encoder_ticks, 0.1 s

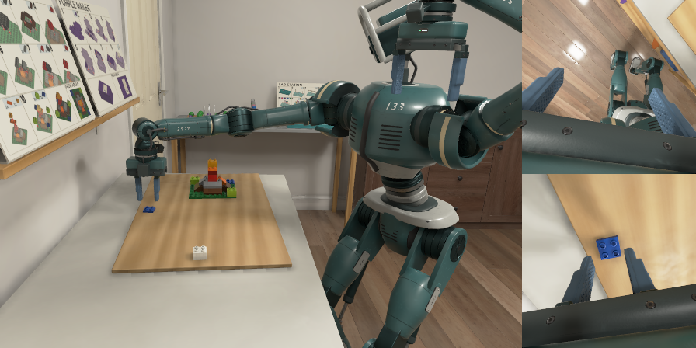R joints 77 34 -63 32 -112 91 121, 611 -428 859, 0 0 -100, -82 57 0, 39. L joints 157 52 -113 99 134 -115 49, 325 273 1236, 0 0 -100, 0 -100 0, 110. Torso joints 345. Base. Camera 1038 750 1310, -56 -78 -29, -82 58 3
2925,2433,1330,2416,769,3084,3422,39,3830,2642,765,3171,3578,739,2600,110,345,0,0,2048

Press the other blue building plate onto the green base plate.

2921,2431,1330,2413,768,3078,3422,39,3829,2642,765,3171,3578,739,2600,110,345,0,0,2048
